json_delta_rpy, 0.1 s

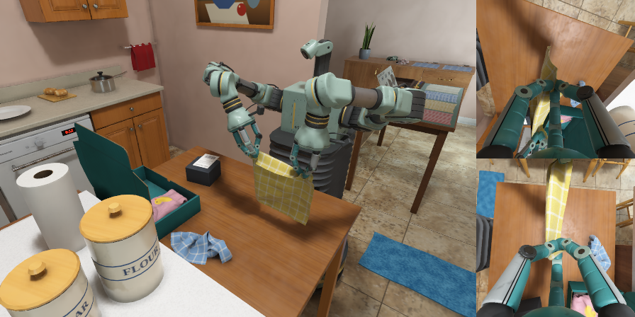R 558 22 281, 1 53 -85, 90 -38 -23, 0, tips 0 -2 145, 5 5 149, -7 8 150. L 561 200 274, 4 -7 -100, 70 71 -2, 2, tips 0 6 147, 7 -7 147, -9 -7 147. Base. Camera 1215 463 710, -69 -53 -50, -61 80 -1

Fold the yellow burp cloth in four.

{"right": {"position": {"x": -1.0, "y": -2.6, "z": -1.5}, "rotation": {"roll": 0.9, "pitch": -1.4, "yaw": 2.0}, "grip": 0.37}, "left": {"position": {"x": -0.8, "y": -2.5, "z": -1.0}, "rotation": {"roll": 0.2, "pitch": 0.0, "yaw": 0.0}, "grip": 0.31}}
